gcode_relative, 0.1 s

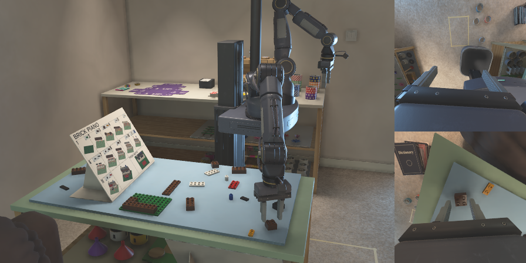R 284 -724 54, 0 0 -100, -78 -62 0, 44. L 272 263 317, 0 0 -100, 0 -100 0, 110. Base. Camera 592 -1820 719, -44 84 -31, 89 46 -3

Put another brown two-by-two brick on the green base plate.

T1 G91 G1 X-0.7 Y-0.8 Z-4.2
